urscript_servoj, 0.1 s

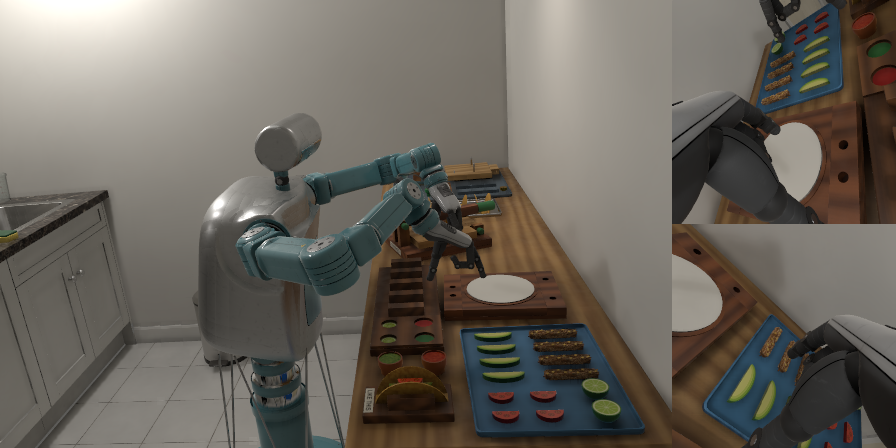R joints 116 53 -87 119 -110 83 -113, 528 -209 168, 0 0 -100, 100 -1 0, 71, tips 15 -12 123, 15 105 124, 6 43 75. L joints 104 32 -74 102 86 -71 17, 520 41 172, 0 0 -100, -57 82 0, 72, tips 15 12 123, 15 -106 124, 6 -44 75. Torso joints 226. Base. Camera 481 -1487 734, -16 94 -31, 99 13 -11
servoj([2.0166, 0.9264, -1.5174, 2.0700, -1.9165, 1.4542, -1.9788]) # right
rq_move(65) # right
set_thumb([0.015, -0.012, 0.123]) # right
set_index([0.015, 0.105, 0.124]) # right
set_middle([0.006, 0.043, 0.075]) # right
servoj([1.8144, 0.5587, -1.2830, 1.7827, 1.4956, -1.2471, 0.2883]) # left
rq_move(63) # left
set_thumb([0.015, 0.012, 0.123]) # left
set_index([0.015, -0.106, 0.124]) # left
set_middle([0.006, -0.044, 0.075]) # left
set_torso([0.226])
set_base([0.000, 0.000, 0.0000])

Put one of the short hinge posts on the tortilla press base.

servoj([2.0163, 0.9209, -1.5185, 2.0665, -1.9172, 1.4552, -1.9773]) # right
servoj([1.8125, 0.5617, -1.2824, 1.7820, 1.4970, -1.2458, 0.2842]) # left
set_index([0.015, -0.105, 0.124]) # left
set_base([0.002, 0.005, 0.0069])
